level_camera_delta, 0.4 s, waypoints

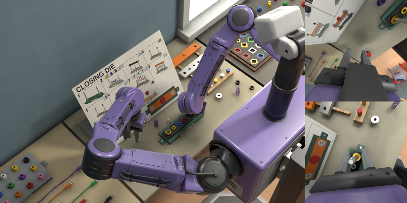R 132 1452 1001, 14 87 48, 96 0 -28, 33. L -107 1377 830, -3 100 -8, 96 0 -29, 33. Base. Camera 1496, -2 81 58, 100 2 0

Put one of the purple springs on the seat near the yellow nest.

R525454565480507506500 L544519563484453500504 B500500500
